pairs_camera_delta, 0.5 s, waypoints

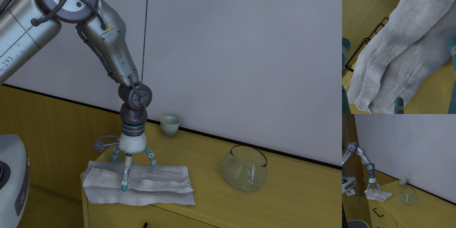R -114 158 561, -13 90 41, 6 -41 91, 119, tips 0 -69 123, 60 34 123, -60 35 123. Camera 1180, 13 -90 -41

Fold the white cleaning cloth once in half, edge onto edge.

position x=+17 y=+25 z=+31 rotation rx=+0.6 ry=-4.3 rz=-2.5 thumb thumb_x=+0 thumb_y=+0 thumb_z=+1 index index_x=-1 index_y=-1 index_z=+0 middle middle_x=+0 middle_y=+0 middle_z=+0
